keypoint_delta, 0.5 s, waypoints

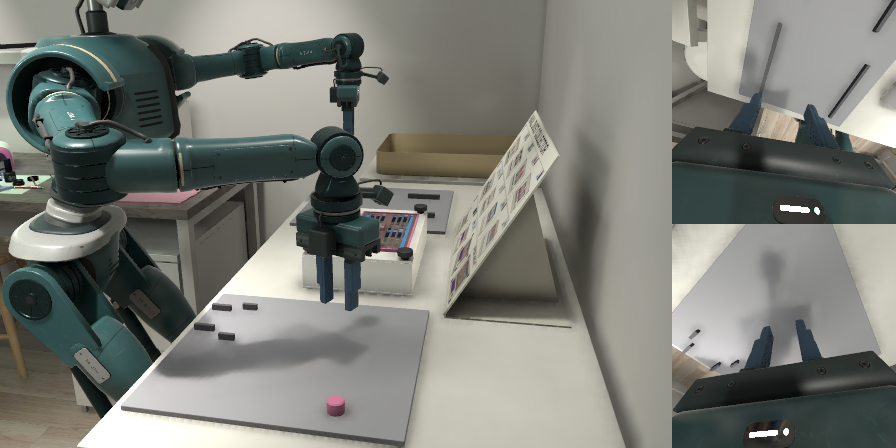R -3 384 815, 1 100 1, 80 0 -59, 33. L 27 290 1565, 0 100 0, -10 0 -100, 60. Base. Camera 462, -1 32 95, 100 2 0

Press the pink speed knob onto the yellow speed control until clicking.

R496528332508501507494501491 L500500500500500500500500500 B500500500
